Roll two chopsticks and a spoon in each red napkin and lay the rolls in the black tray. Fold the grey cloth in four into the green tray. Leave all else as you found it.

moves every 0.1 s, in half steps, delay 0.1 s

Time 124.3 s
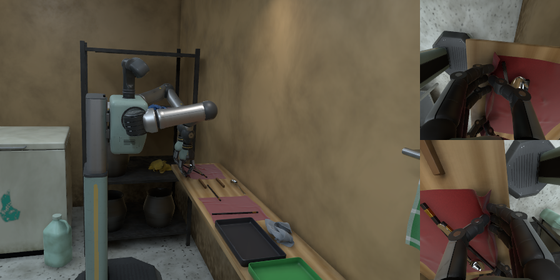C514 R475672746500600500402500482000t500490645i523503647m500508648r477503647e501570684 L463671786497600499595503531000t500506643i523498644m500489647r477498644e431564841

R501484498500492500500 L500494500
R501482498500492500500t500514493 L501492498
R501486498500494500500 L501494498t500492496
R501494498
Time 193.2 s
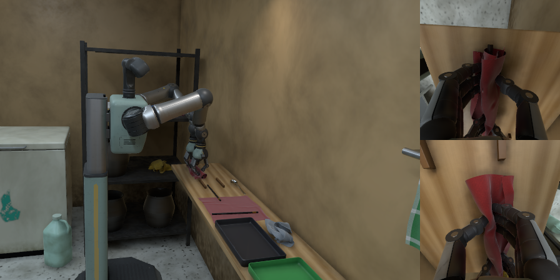C514 R494671753500600500404500473006t500490643i523510646m500513646r477513646e494556691 L482672787500600500596500527020t500519645i523480646m500481646r477481646e440563834

hold
hold
hold
hold
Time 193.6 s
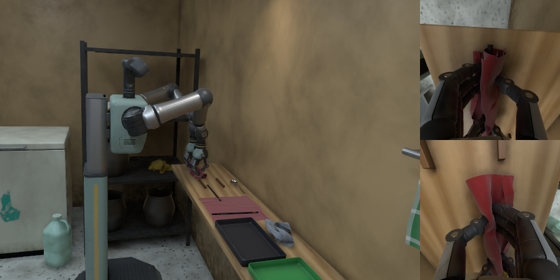C514 R494671753500600500404500473006t500490643i523510646m500513646r477513646e494556691 L482672787500600500596500527020t500519645i523480646m500481646r477481646e440563834

hold
hold
hold
hold
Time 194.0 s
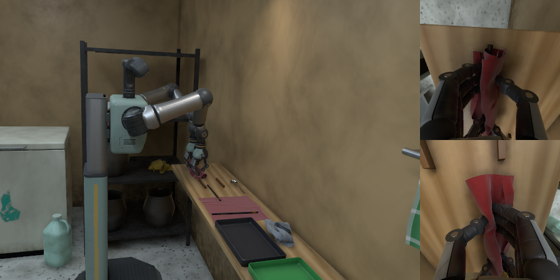C514 R494671753500600500404500473006t500490643i523510646m500513646r477513646e494556691 L482672787500600500596500527020t500519645i523480646m500481646r477481646e440563834

Lt500498500i500501500m500501500r500501500
Lt500495498i500502499m500502499r500503499
Lt500493498i500503499m500503499r500504499
Li500503499m500503499
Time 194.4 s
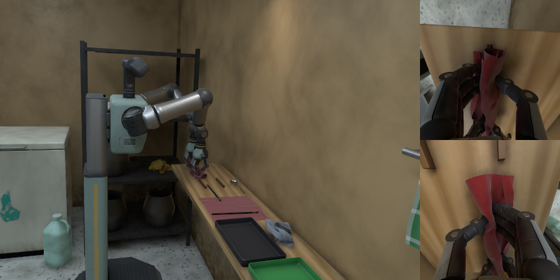C514 R494671753500600500404500473005t500490643i523510646m500513646r477513646e494556691 L482672787500600500596500527017t500517644i523481646m500482646r477483646e440563834

hold
Lt500498500i500501500m500502500
hold
hold
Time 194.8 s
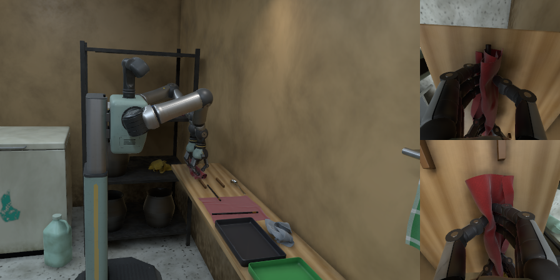C514 R494671753500600500404500473005t500490643i523510645m500513646r477513646e494556691 L482672787500600500596500527013t500514643i523483645m500483646r477484646e440563834

Li500501500m500502500
hold
Lt500498499r500502500
Lm500502499
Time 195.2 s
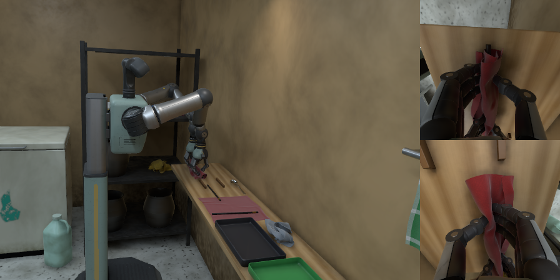C514 R494671753500600500404500473005t500490643i523510645m500513646r477513646e494556691 L482672787500600500596500527013t500514644i523484646m500484646r477484646e440563834

Li500501500
hold
hold
Lm500502500
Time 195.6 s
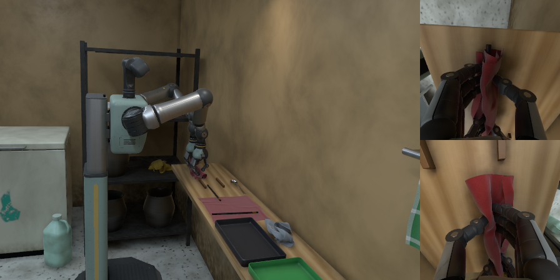C514 R494671753500600500404500473005t500490643i523510645m500513646r477513646e494556691 L482672787500600500596500527012t500514644i523484646m500484646r477485646e440563834

Lt500497499
Lt500496499i500501500r500502500
L498504499t500495499i500502500m500503499
Lr500502499
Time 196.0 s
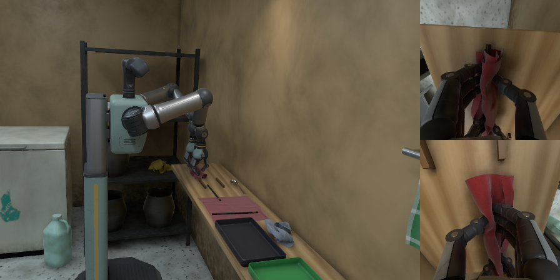C514 R494671753500600500404500473005t500490643i523510645m500513646r477513646e494556691 L482672787500600500596500527012t500514644i523484646m500484646r477485646e440563834

Lt500498499i500501500
Lt500498500r500501500
hold
hold
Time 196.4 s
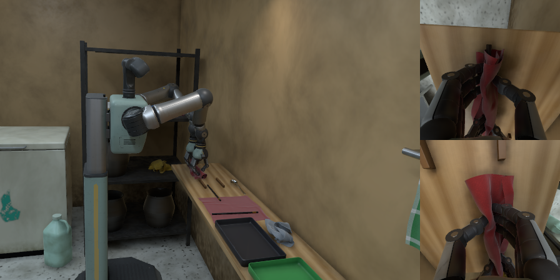C514 R494671753500600500404500473005t500490643i523510645m500513646r477513646e494556691 L482672787500600500596500527010t500512643i523485646m500485646r477487645e440563834

Li500501500r500501500
Lm500502500
Lt500498499r500501500
R498502499 L499500497i500501500
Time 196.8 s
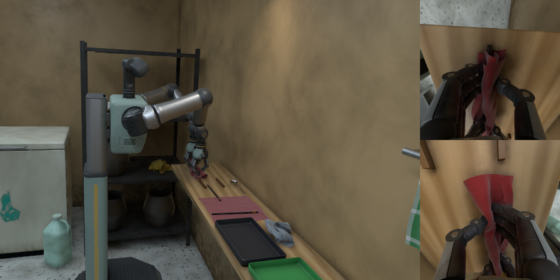C514 R494671753500600500404500473005t500490643i523510645m500513646r477513646e494556691 L482672787500600500596500527008t500512644i523485646m500486646r477487646e440563834

R498498499 L498496499
R499492497 L498490499t500499500
R499488497e495484497 L499486497t500500501m500501500
R496486498m500497500 L499484497t500501501i500499500r500499500
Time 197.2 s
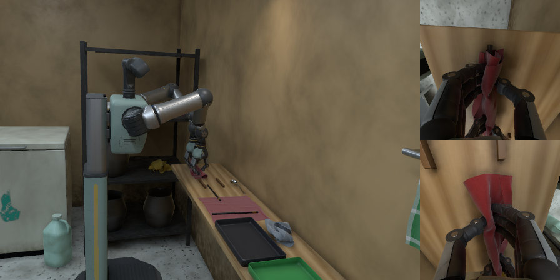C514 R495670753500600500404500473004t500491643i523510645m500512646r477513646e494554690 L482671787500600500596500527008t500511643i523486646m500486646r477488646e439562834

R498484499t500502500r500498500 L499482497
R499482497 L498482499
R499484497t500503500i500499500 L498484499e495484497
R498486499t500503499m500497499r500498499 L499486497t500501500
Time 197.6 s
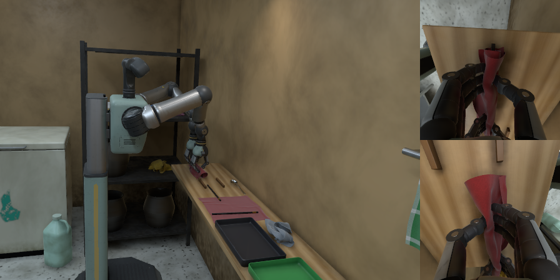C514 R494666753500600500404500473003t500491643i523510645m500512646r477512646e493552690 L482667787500600500596500527008t500512644i523485646m500486646r477487646e438560835

R498488499t500504499i500498500r500497499 L499490497
R499492497m500496499 L498494499
L498498499
Rt500503499
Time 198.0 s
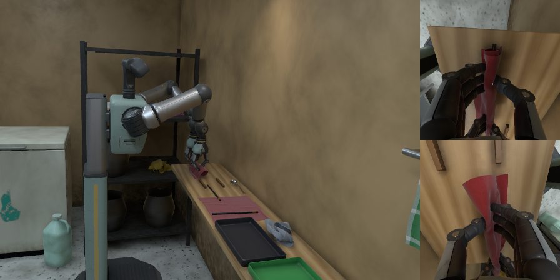C514 R494664753500600500404500473003t500491643i523509646m500512647r477512646e493550689 L482665787500600500596500527010t500513645i523485646m500486646r477487646e437558834

R498502499t500502499m500497499r500498500
Rt500501500i500501500
Rt500500501m500498499r500499500
Rt500499501i500502501
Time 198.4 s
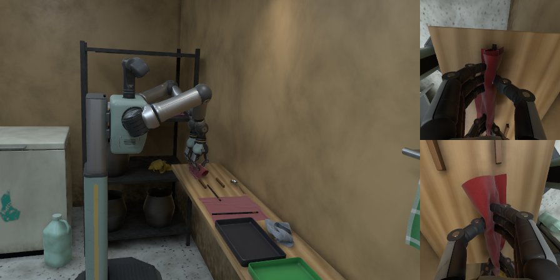C514 R494664753500600500404500473003t500491644i523509646m500512647r477511646e493550689 L482665787500600500596500527010t500514645i523485646m500486646r477487646e437558834

hold
Rm500499500
Rt500502499i500499500m500498500r500499500 Lt500498500i500501500r500501500
Rt500505498i500497499m500496499r500497499 Lt500495499i500503500m500503500r500502500
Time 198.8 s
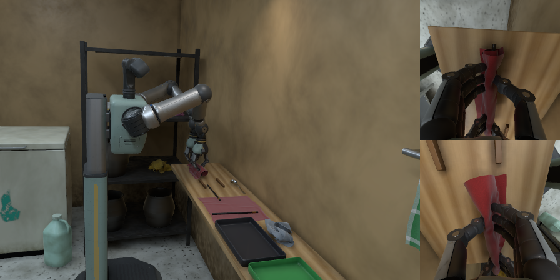C514 R494664753500600500404500473004t500490645i523510646m500511646r477511646e493550689 L482665787500600500596500527010t500514645i523485646m500486646r477487646e437558834

Rt500506498 Lt500492497i500504499m500504499r500504499
Rt500505498 Lt500492497i500504499m500505499r500504499
Rt500506498i500498500m500495499r500496499 Lt500493497i500504499m500505498r500504499
Rt500507497i500497499m500494498r500496499
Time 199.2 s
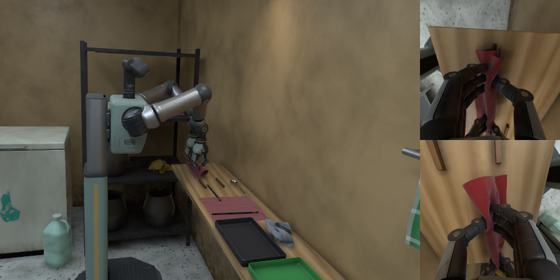C514 R494664753500600500404500473001t500492644i523508646m500511647r477510646e493550689 L482665787500600500596500527005t500509643i523488645m500487647r477489646e437558834

Rt500507497 Lt500494498
Rt500507497i500498499m500493498r500497499 Lr500502500
Li500501500m500504499
Lm500505499
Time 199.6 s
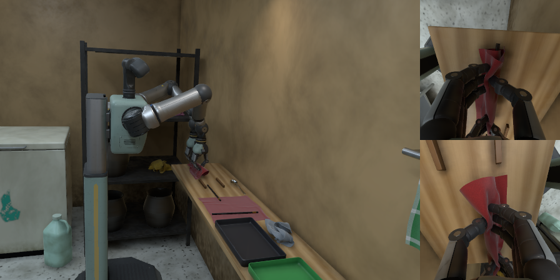C514 R494664753500600500404500473000t500493644i523505645m500511647r477506645e493550689 L482665787500600500596500527000t500506643i523491645m500488646r477492645e437558834

Ri500499500 Li500501500r500502500
Lt500496498i500501500
Ri500499500m500492497 Li500501500m500506498r500502499
Lt500495498i500501500
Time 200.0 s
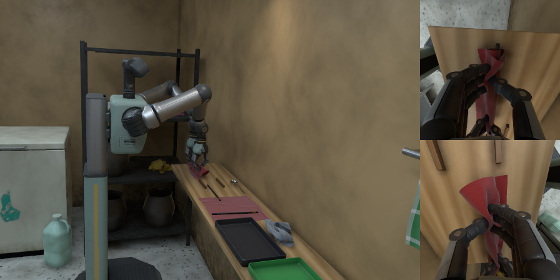C514 R494664753500600500404500473000t500494644i523505645m500512648r477505645e493550689 L482665787500600500596500527000t500506643i523492645m500489646r477494645e437558834

Li500501500
Rt500507497
hold
hold
Ri500499500
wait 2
Rr500499500 L498500499
R499496497m500491497 L498496499
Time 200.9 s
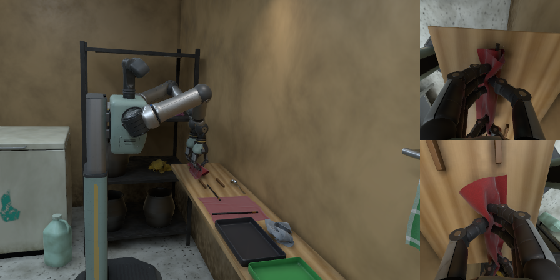C514 R494664753500600500404500473000t500494644i523504645m500512648r477505645e493550689 L482665787500600500596500527000t500506643i523493645m500489646r477494645e437558834

R499490497 L499490497
R498486499 L499486497
R498486499 L499484497
R499484497 L498484499
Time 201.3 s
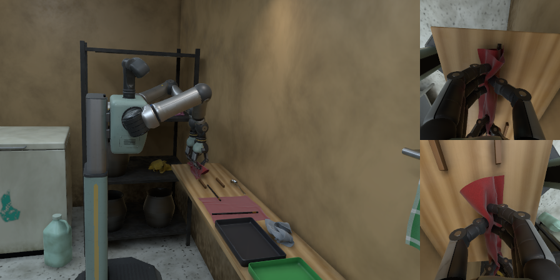C514 R494661753500600500404500473000t500494644i523504645m500512648r477505645e492549688 L482662787500600500596500527000t500506643i523493645m500489647r477494645e436557834

R499484497 L498484499
R499486497 L499486497t500499500i500498501m500504499r500499501
R498490499 L499490497
R498494499 L498494499
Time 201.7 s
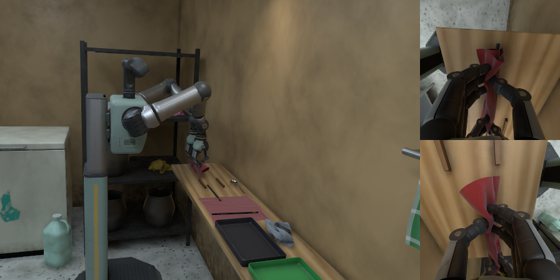C514 R494658753500600500404500473000t500494644i523504645m500512648r477505645e492547687 L482659787500600500596500527000t500506643i523492645m500489647r477493645e435555834

Li500500501
Li500501500m500504499r500501500
hold
hold
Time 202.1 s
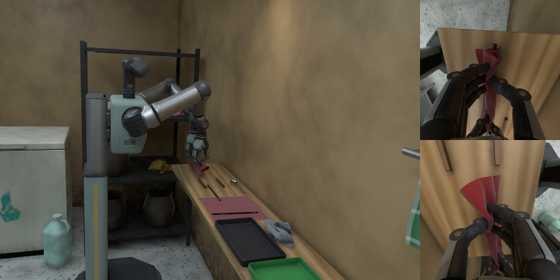C514 R494657753500600500404500473000t500494644i523504645m500512648r477505645e492547687 L482658787500600500596500527000t500507644i523491646m500489647r477493646e435555835

Lm500504499
Lt500497499
hold
hold
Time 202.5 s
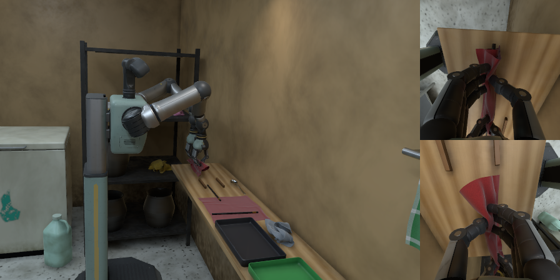C514 R494657753500600500404500473000t500494644i523504645m500512648r477505645e492547687 L482658787500600500596500527000t500507644i523492646m500489647r477493646e435555835

Lm500505498r500501500
Lt500497499i500501500
Lt500496498r500502499
Lt500495498i500502499m500506498
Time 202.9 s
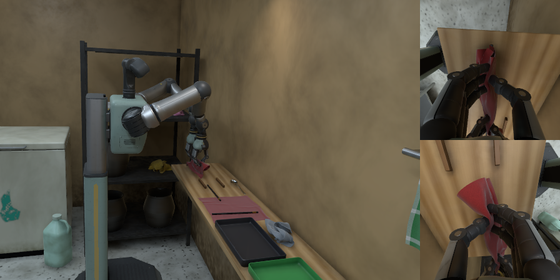C514 R494657753500600500404500473000t500494644i523504645m500512648r477505645e492547687 L482658787500600500596500527000t500506644i523492646m500489647r477494646e435555835

Lt500494498r500502499
Rr500499500 Lt500494497i500502499m500507497
Lt500494497r500502499
hold
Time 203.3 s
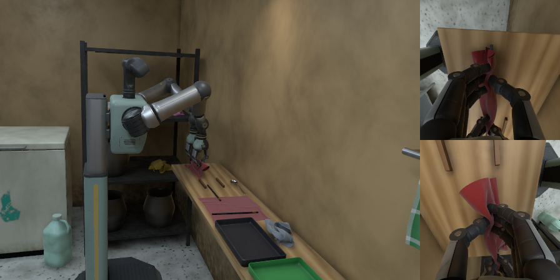C514 R494657753500600500404500473000t500495643i523504645m500512648r477505645e492547687 L482658787500600500596500527000t500506644i523494645m500489647r477495645e435555835

Lt500494497
Ri500499500 Lr500501500
hold
hold
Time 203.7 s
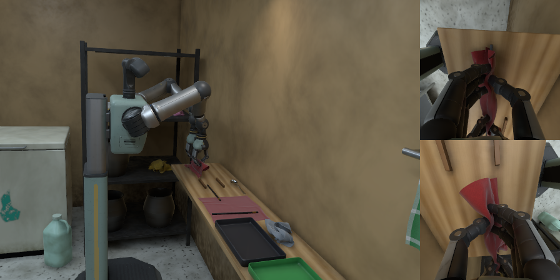C514 R494657753500600500404500473000t500495643i523504645m500512648r477504645e492547687 L482658787500600500596500527000t500505643i523495645m500489647r477496645e435555835

hold
hold
hold
hold
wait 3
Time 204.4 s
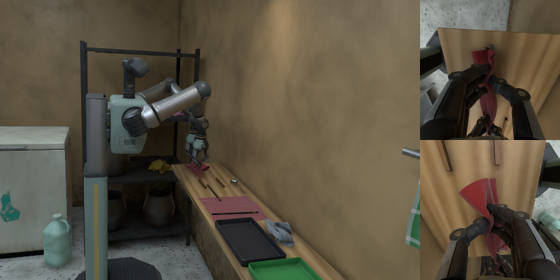C514 R494657753500600500404500473000t500495643i523503645m500512648r477504645e492547687 L482658787500600500596500527000t500505643i523495645m500489647r477496645e435555835

hold
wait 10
R497504496 L495504497501500498500
R495508496 L491508496502500496500
R493512497 L489512495501500494500
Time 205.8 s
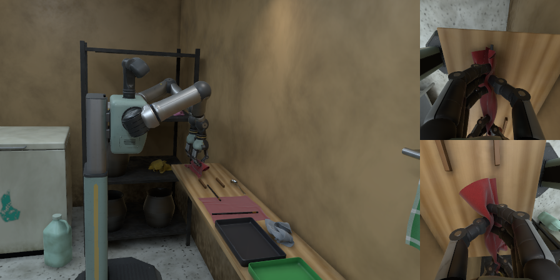C514 R494658753500600500404500473000t500495643i523503645m500512648r477504645e492547687 L482659787501600500596499527000t500505643i523495645m500489647r477496645e435555835

R493512497 L487514494501500494500
R493512497 L485514495503500495500
R493512497 L486514493503500493500
R493514497 L486514493502500492500
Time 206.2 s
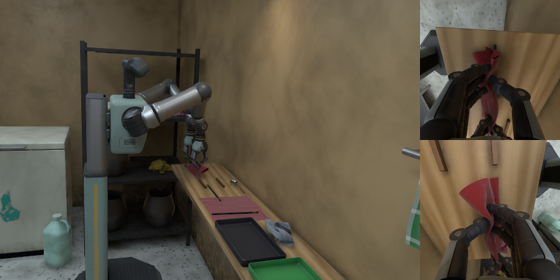C514 R493660752500600500404500473000t500495643i523503645m500512648r477504645e492548688 L479662786505600502596494527000t500505643i523495645m500489647r477497645e434556836

R493514497 L486514493501500494500
R493512497 L483514494503500493500
R491514496 L481516493503500493500
R491514496 L480516491502500492500e501498498
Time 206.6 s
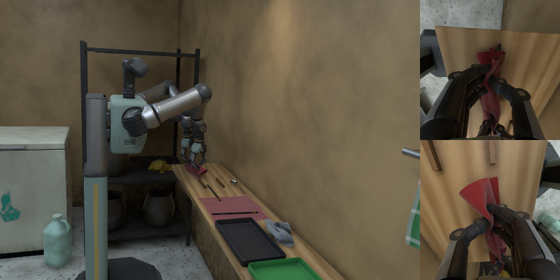C514 R492663752500600500404500473000t500495643i523503645m500512648r477504645e493550688 L476665785511599504596488527000t500505643i523495645m500489647r477497645e434558837

R493512497 L482514491501500494500e501498498
R494510495 L484512492503500495500e504506500
R495510496 L487510494503500495500
R497506496 L493506497
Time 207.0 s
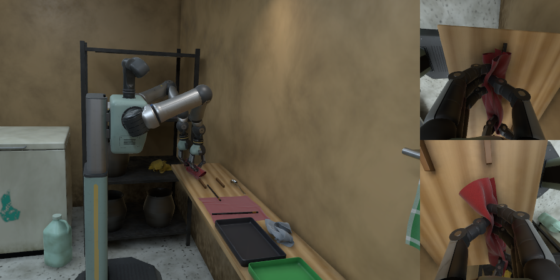C514 R490665751500600500404500473000t500495643i523503645m500512648r477504645e493551689 L473667784516599505595483527000t500505643i523495645m500489647r477497645e434559837

hold
hold
hold
hold
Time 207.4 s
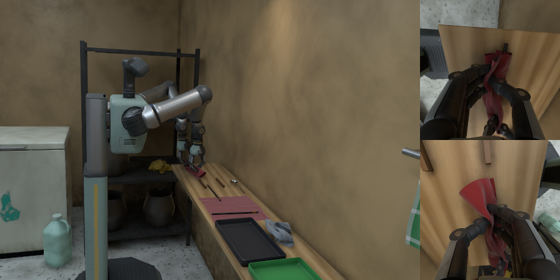C514 R490666751500600500404500473000t500495643i523503645m500512648r477504645e494551689 L473668784517598505595483527000t500505643i523495645m500489647r477497645e435559837

hold
hold
hold
hold
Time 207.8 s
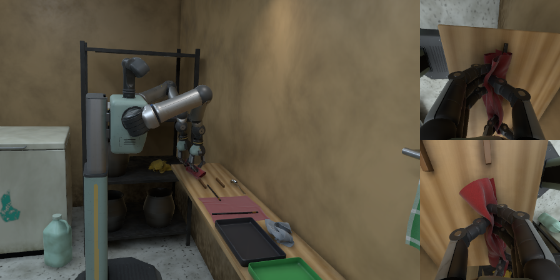C514 R490666751500600500404500473000t500495643i523503645m500512648r477504645e494551689 L473668784517598505595483527000t500505643i523495645m500489647r477497645e435559837

Lt500495498m500507498r500499500
Lt500501500i500498501m500504499r500496501
L496502498t500506501i500495502m500501499r500494502
Lt500507501m500500499r500494501
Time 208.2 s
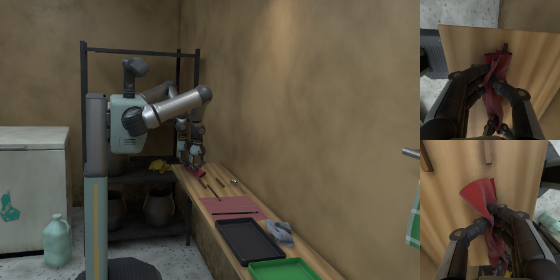C514 R490666751500600500404500473000t500495643i523503645m500512648r477504645e494551689 L473668784517598505595483527000t500506644i523494645m500489647r477494645e435559837

Lt500507501r500496501
Lt500503501m500501500
Lt500504500i500496500m500497500r500496500
Lt500503500
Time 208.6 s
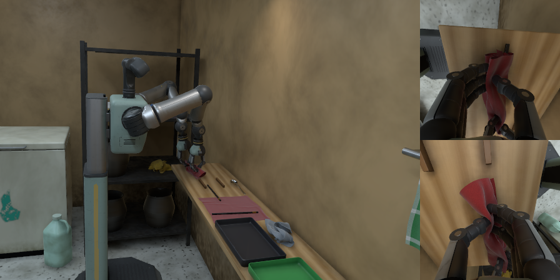C514 R490666751500600500404500473000t500495643i523503645m500512648r477504645e494551689 L472668784517598505595483527005t500513645i523490647m500490646r477490646e434559837

hold
Li500499500
Lt500503500i500497500m500497500r500497500
hold
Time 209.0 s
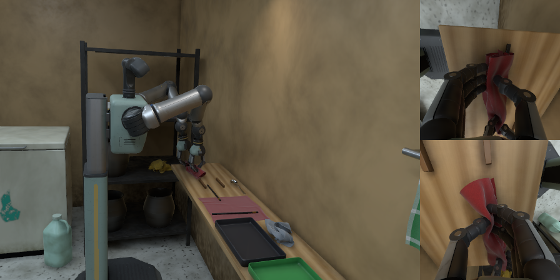C514 R490666751500600500404500473000t500495643i523503645m500512648r477504645e494551689 L472668784517598505595483527012t500516645i523486647m500486646r477486646e434559837

hold
hold
L496500498t500504500i500497500m500496500r500497500
Li500497500m500497500
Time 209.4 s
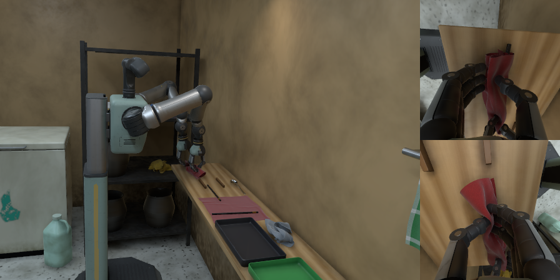C514 R490666751500600500404500473000t500495643i523503645m500512648r477504645e494551689 L472668784517598505595483527017t500518645i523484647m500484646r477484646e434559837

hold
L498502499t500501500
L498500499t500502500i500497500m500497500r500497500
L496498498499500502500t500501500i500499500m500499500r500499500
L496494500498500504500t500504500i500496500m500496500r500496500
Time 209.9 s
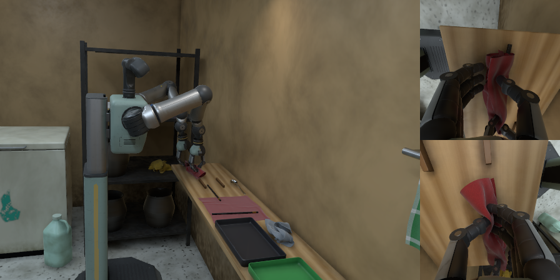C514 R490666751500600500404500473000t500495643i523503645m500512648r477504645e494551689 L472668784516599505595483527023t500521645i523480647m500480646r477480646e434559837

L495492502499500506500t500501500i500499500m500499500r500499500
L495490502498500508500t500504500i500496500m500496500r500496500
L495488502497500507500t500501500i500499500m500499500r500499500
L496488505497498505500t500504500i500496500m500496500r500496500
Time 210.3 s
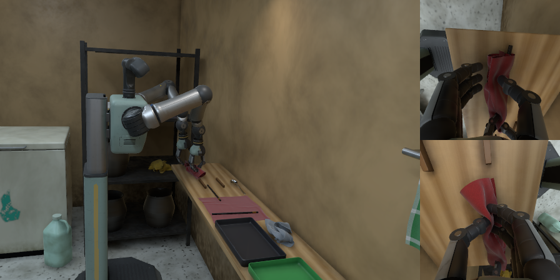C514 R490666751500600500404500473000t500495643i523503645m500512648r477504645e494551689 L471666784512599504595487527028t500523645i523478647m500478647r477478646e433558838

L498488508499500506500t500501500i500499500m500499500r500499500
L500486513499500506500t500504500i500497500m500497500r500496500
L500484518499500506500t500502500i500499500m500499500r500499500
L501482521497500505500t500504500i500497500m500497500r500496500
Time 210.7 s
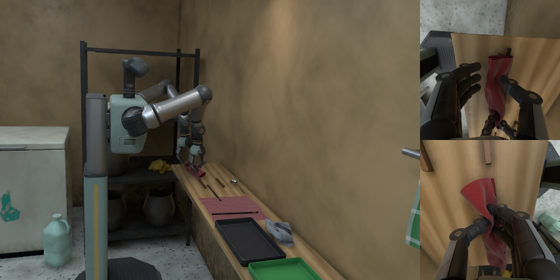C514 R490666751500600500404500473000t500495643i523503645m500512648r477504645e494551689 L471662787507600502596493528034t500527645i523475647m500475647r477475646e429556840

L502482523497500505500t500501500i500499500m500499500r500499500
L502484523499500506500t500503500i500496500m500496500r500497500
L503484521499500506500t500501500i500499500m500499500r500499500
L504486520t500504500i500496500m500496500r500497500
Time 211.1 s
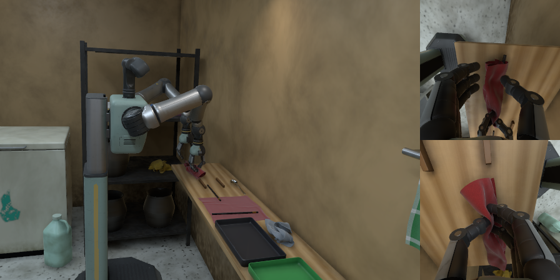C514 R490666751500600500404500473000t500495643i523503645m500512648r477504645e494551689 L471658792502600501596498527039t500529645i523472647m500472647r477472646e425555842

L501488516498500504500t500505500i500495500m500495500r500495500
L499492511
hold
Lt500502500
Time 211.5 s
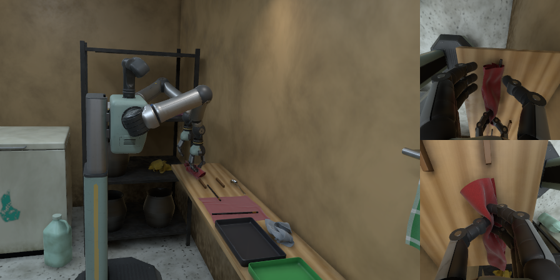C514 R490666751500600500404500473000t500495643i523503645m500512648r477504645e494551689 L472656796500600499596500528048t500533645i523468647m500468647r477468646e423555843

hold
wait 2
L499502497t500499500i500501500m500501500
L497506492503500495500t500498500r500501500
L496510485505500489500t500495499i500503499m500503499r500503499e504494495
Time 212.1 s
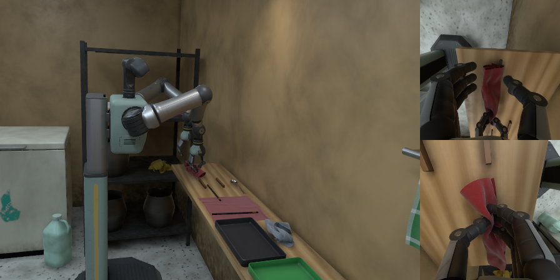C514 R490666751500600500404500473000t500495643i523503645m500512648r477504645e494551689 L472656795502600500596498528049t500534645i523468647m500468647r477467646e423555843

L493512477505500485500t500498500i500502500m500502500r500503500
L494514475506500483500t500497500i500502500m500502500r500501500
L494516475506500483500t500499500
L494518475506500483500t500497500i500503500m500503500r500503500
